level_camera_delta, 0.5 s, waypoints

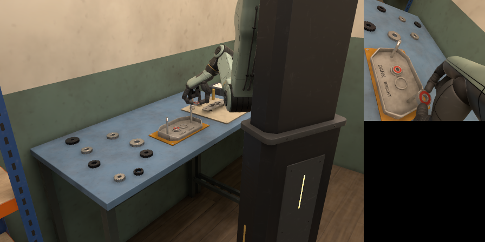R 58 496 1311, 0 100 1, -100 0 6, 14, tips 23 33 129, 23 78 130, 8 54 76, -14 52 67. Base. Camera 593, -1 40 91, 100 2 0

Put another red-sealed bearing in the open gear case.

R439530455500493501486t500504498i501494498m500499501r500500500 B500500500
